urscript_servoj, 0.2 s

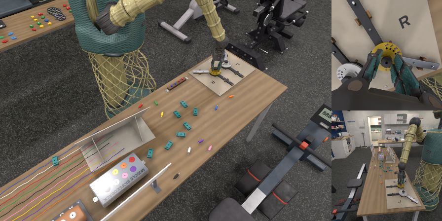R joints 123 -16 11 93 -1 -29 97, 752 18 62, -1 0 -100, -97 -22 1, 33. Torso joints 686. Base. Camera 773 -1347 1232, -18 59 -79, 96 29 0
servoj([2.1519, -0.2813, 0.1882, 1.6241, -0.0152, -0.5092, 1.6961])
rq_move(180)
set_torso([0.686])
set_base([0.000, 0.000, 0.0000])

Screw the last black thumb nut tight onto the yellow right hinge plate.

servoj([2.1397, -0.2263, 0.2449, 1.6227, -0.1867, -0.5170, 1.3973])
rq_move(166)
set_base([0.000, 0.000, 0.0003])
